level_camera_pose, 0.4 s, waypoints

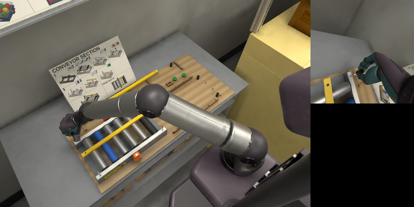R -397 965 478, -6 100 3, -99 -6 11, 6, tips 15 36 124, 23 58 125, 6 57 126, -10 43 56, -22 42 51. Base. Camera 1130, -1 83 56, 100 1 0
R401741369494600503401494511006t500500500i500500500m500500500r500500500l500500500 B500500500

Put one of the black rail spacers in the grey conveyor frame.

R401744370494600504401494511000t501513495i499493497m500494497
